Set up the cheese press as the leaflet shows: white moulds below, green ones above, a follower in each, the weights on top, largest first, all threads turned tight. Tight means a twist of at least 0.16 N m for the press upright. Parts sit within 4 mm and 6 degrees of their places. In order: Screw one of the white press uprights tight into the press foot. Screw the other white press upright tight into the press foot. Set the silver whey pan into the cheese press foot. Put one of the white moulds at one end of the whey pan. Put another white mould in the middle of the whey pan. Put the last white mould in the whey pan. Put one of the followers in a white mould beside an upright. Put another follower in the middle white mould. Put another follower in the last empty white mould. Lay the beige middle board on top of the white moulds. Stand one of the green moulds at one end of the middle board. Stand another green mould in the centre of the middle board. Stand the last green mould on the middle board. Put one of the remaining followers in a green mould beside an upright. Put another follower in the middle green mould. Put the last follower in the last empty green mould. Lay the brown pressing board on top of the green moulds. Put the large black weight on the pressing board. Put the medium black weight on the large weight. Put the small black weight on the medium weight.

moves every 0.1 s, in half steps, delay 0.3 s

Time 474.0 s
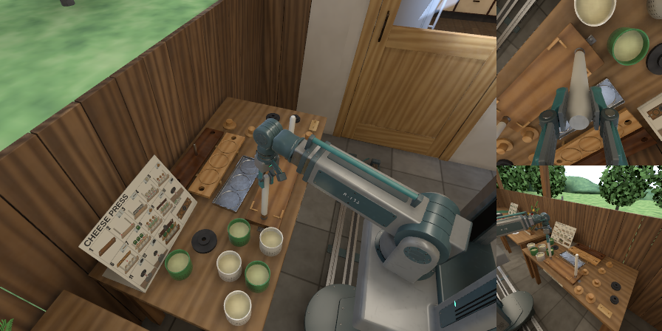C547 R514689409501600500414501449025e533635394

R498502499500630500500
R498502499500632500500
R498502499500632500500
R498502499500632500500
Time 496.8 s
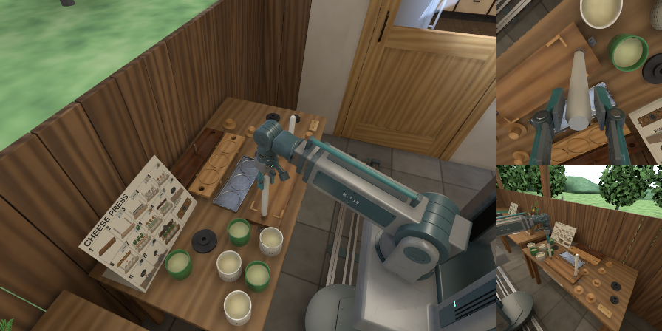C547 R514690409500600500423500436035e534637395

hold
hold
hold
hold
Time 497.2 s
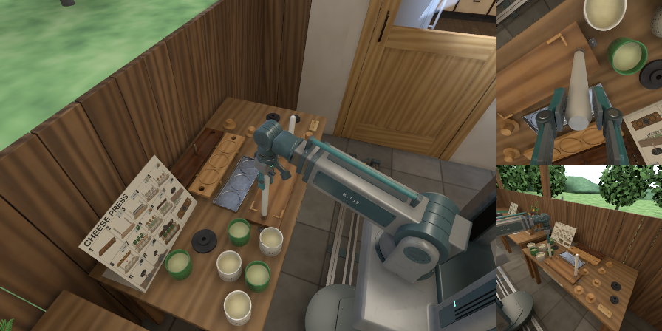C547 R514690409500600500426500433026e534637395

R500500500500504500500
R500500500500538500500
R500502500502584501500
R498502499502618501500
R498502499500632500500
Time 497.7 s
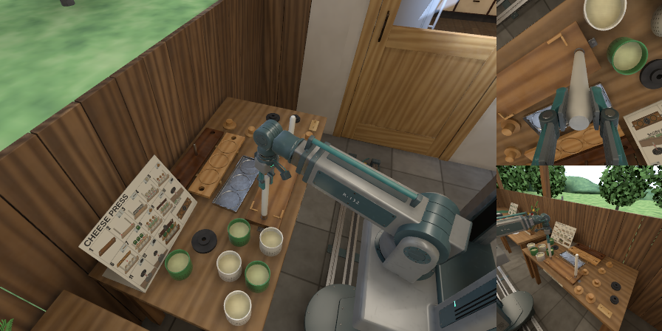C547 R514690409500600500426500433025e534636395

R498502499500634500500
R500502500500636500500
R500502500500636500500
R500502500500636500500
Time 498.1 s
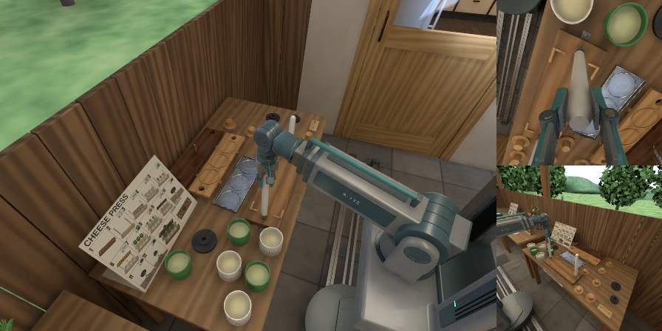C547 R514690409500600500401500487025e534637394

R498502499500636500500
R498502499500636500500
R498502499500636500500
R498502499500636500500
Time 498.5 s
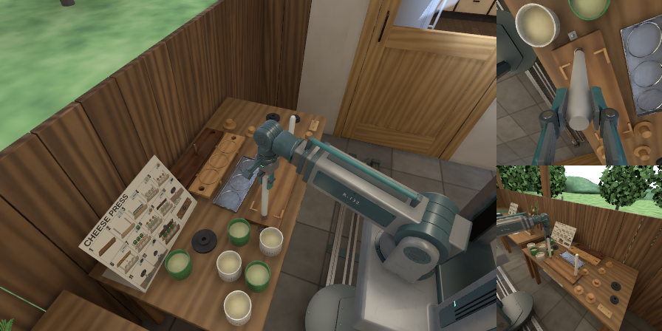C547 R514690409500600500431500572025e534637394

R500502500500636500500
R500502500502636501500
R500502500502636501500
R497502500500636500500
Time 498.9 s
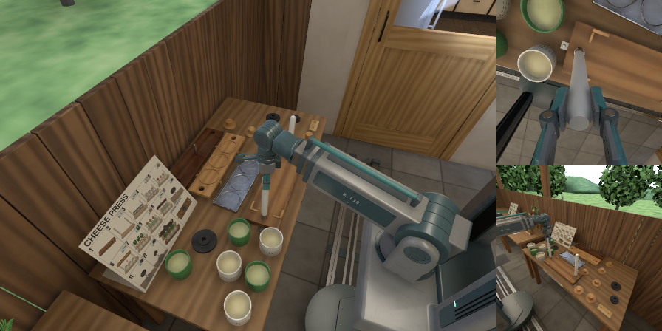C547 R514690409500600500508500600025e534637394

R497502500500636500500
R498502499500636500500
R500502500500636500500
R500502500500636500500
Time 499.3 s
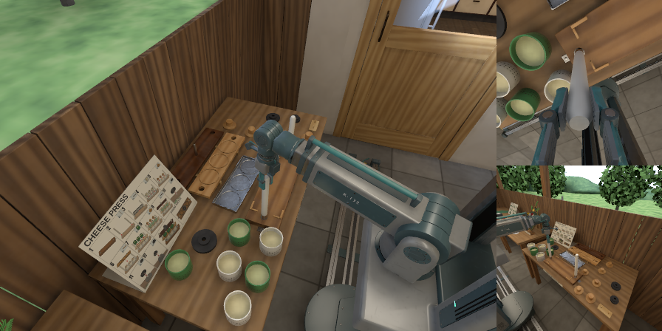C547 R514691409500600500572500569025e534637394

R500502500500636500500
R500502500500634500500
R498502499500634500500
R498502499500636500500
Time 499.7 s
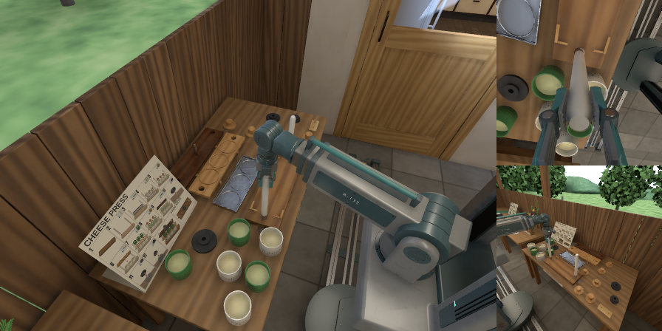C547 R514691409500600500598500482025e534637394

R500502500500636500500
R500502500500636500500
R500502500500636500500
R500502500500634500500
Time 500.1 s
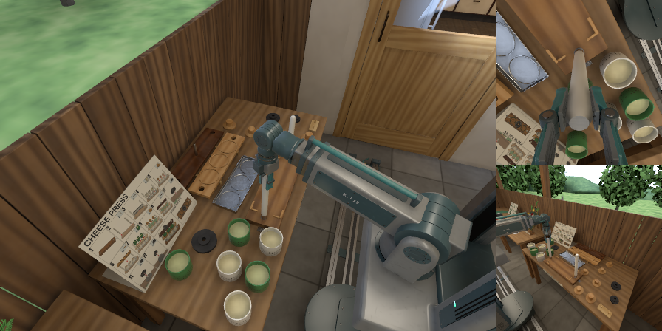C547 R514691409500600500553500415025e534637394

R500502500500598500500
R498500499500554500500
hold
hold
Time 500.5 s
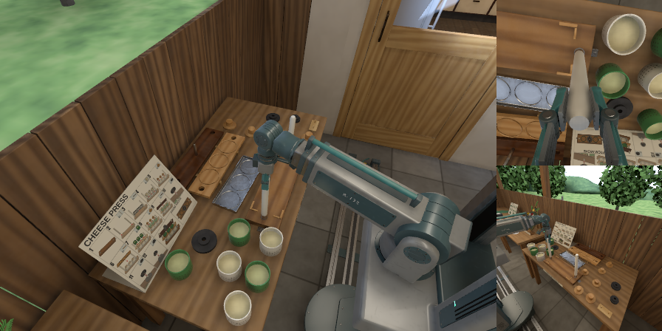C547 R514691409500600500475500403025e534637394

hold
R500500500500500500510
hold
hold
hold
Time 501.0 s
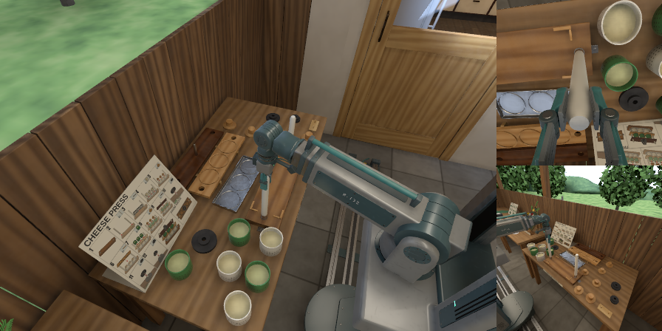C547 R514691409500600500461500408025e534637394

R500500500500496500500
R500500500500462500500
R500500500500418500500
R500500500500384500500
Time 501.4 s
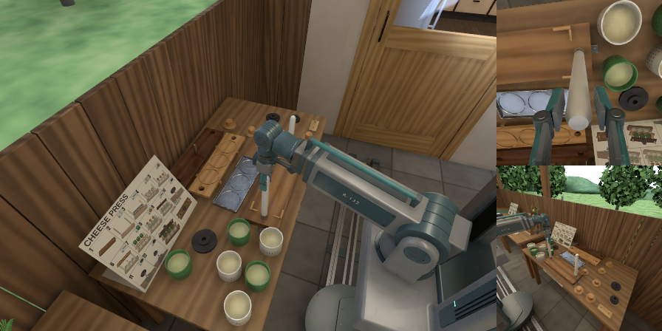C547 R514691409500600500461500408036e534637394

R500500500500370500500
R500500500500366500500
R500500500500366500500
R500500500500366500500
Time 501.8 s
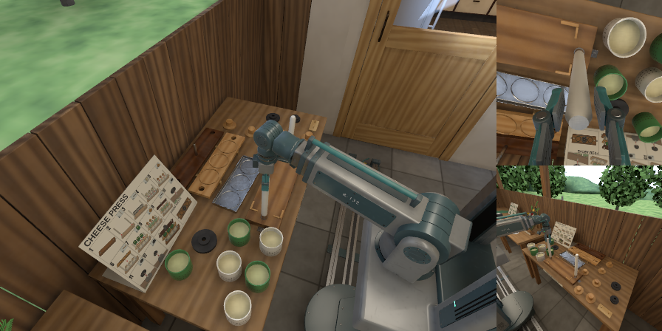C547 R514691409500600500490500401036e534637394

R500500500500366500500
R500500500500366500500
R500500500500366500500
R500500500500366500500
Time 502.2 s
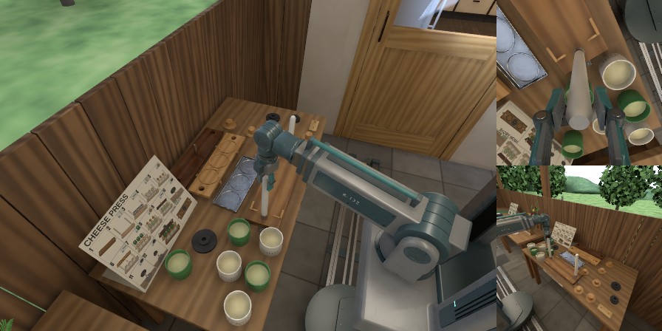C547 R514691409500600500573500432036e534637394

R500502500500366500500
R500502500500366500500
R500500500501366498500
R500500500501366498500
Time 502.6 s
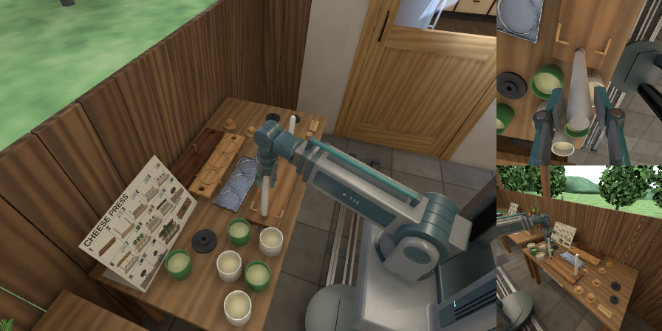C547 R514691409500600500600500507036e534637394

R500500500500366500500
R500500500500366500500
R500500500500366500500
R500500500500366500500
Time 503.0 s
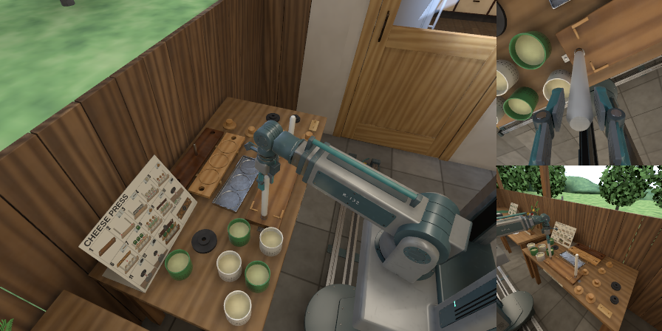C547 R514691409500600500562500578036e534637394

R500500500500366500500
R500500500500366500500
R500500500500366500500
R500500500500366500500
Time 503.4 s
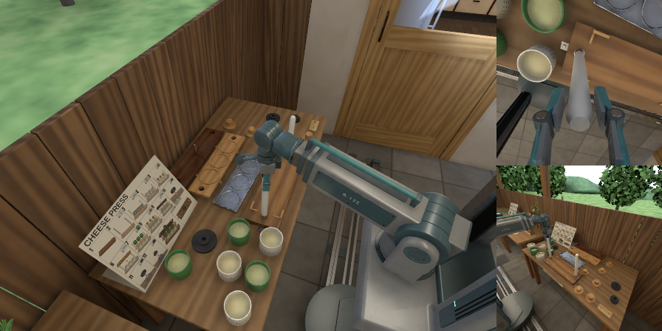C547 R514691409500600500485500599036e534637394

R500500500500366500500
R500500500500366500500
R500500500500366500500
R500500500500366500500
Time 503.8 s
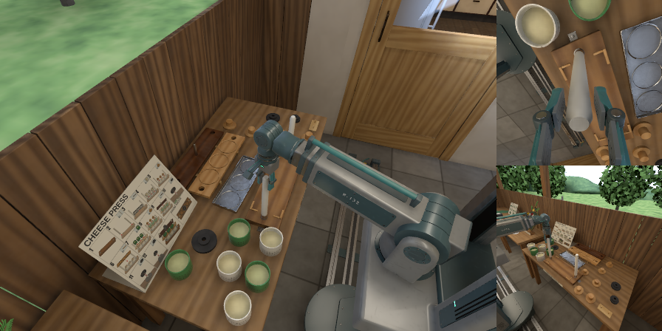C547 R514691409500600500417500556036e534637395

R500500500500368500500
R500500500500402500500
hold
hold
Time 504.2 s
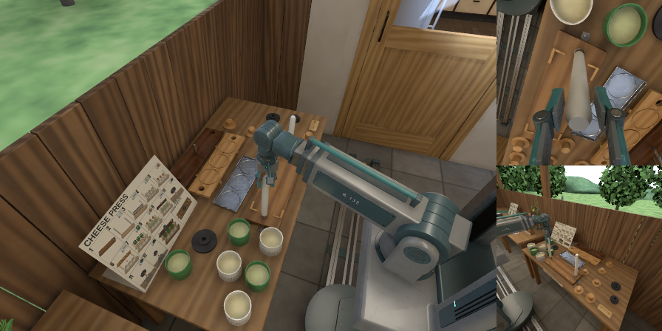C547 R514691409500600500401500487036e534637395

R500500500502496501464
hold
R500500500500500500500
hold
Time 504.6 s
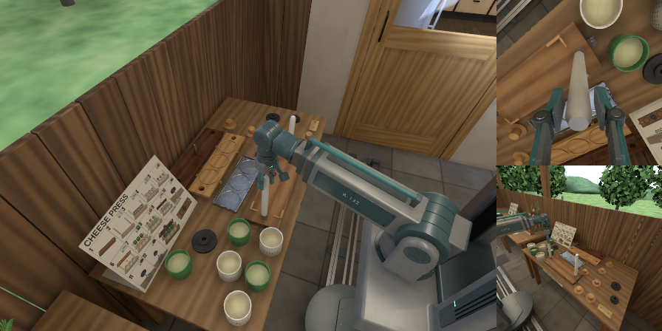C547 R514691409500600500421500439036e534637395

R498500499500504500500
R500500500500530500500
R500500500500566500500
R500500500500594500500
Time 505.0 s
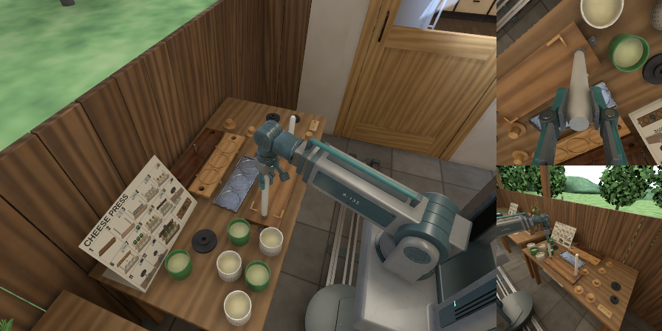C547 R514691409500600500421500438025e534637394

R498500499500606500500
R498500499500610500500
R498500499500610500500
R500500500500610500500
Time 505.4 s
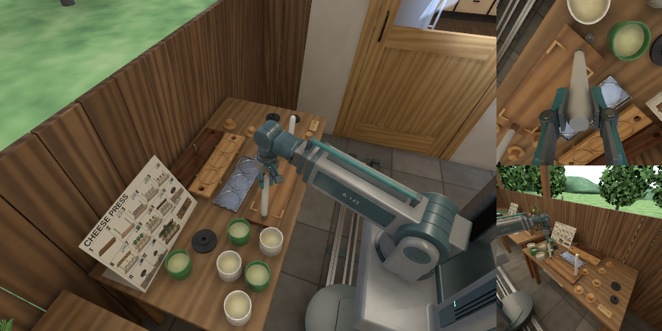C547 R514691409500600500406500466025e534637394

R500500500500608500500
R500500500500608500500
R498500499500608500500
R498500499500598500500
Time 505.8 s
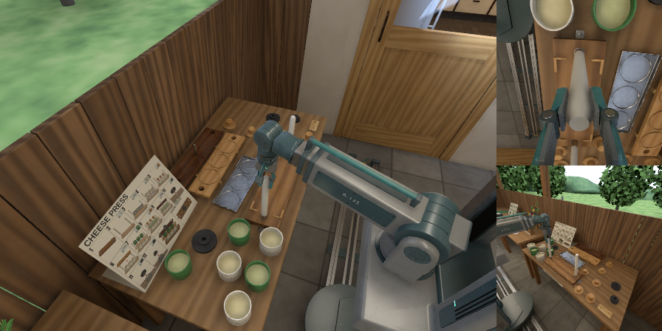C547 R514691409500600500405500532025e534637394

R498500499500584500500
R500500500500556500500
hold
hold
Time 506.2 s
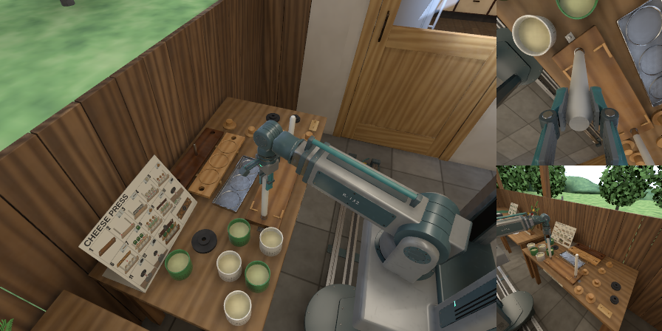C547 R514691409500600500444500583025e534637394

hold
hold
R498500499500502500519
hold
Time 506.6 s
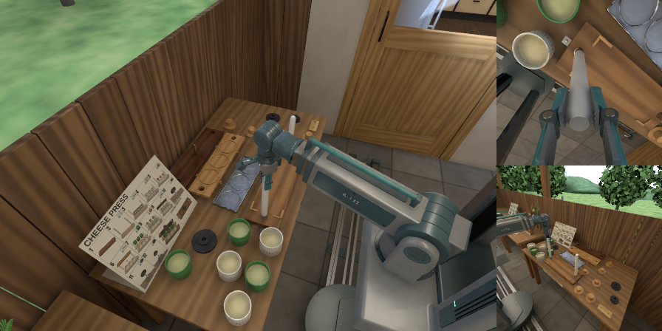C547 R514691409500600500465500594025e534637394

hold
hold
hold
hold
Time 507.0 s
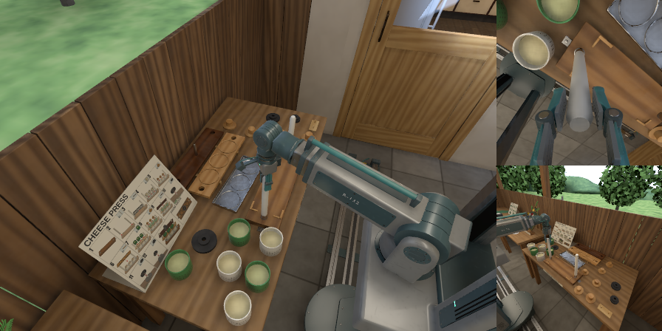C547 R513691409500600500466500594037e534637394

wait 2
R500486500
R500468500
R500436500
R500412503500496500500
R500404513500486500500
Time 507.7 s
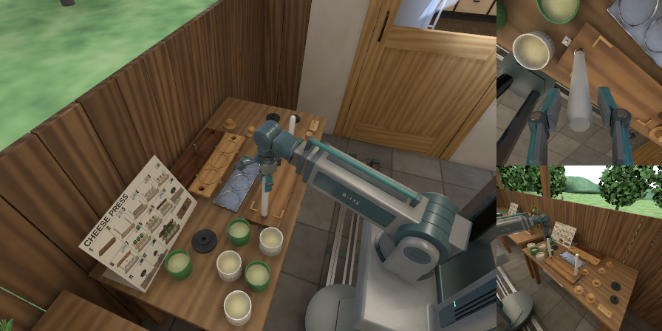C547 R514691409500600500466500594044e534637394

R501418527500474500473
R498468548500468500500
R496524566500468500500
R495570580500472500500
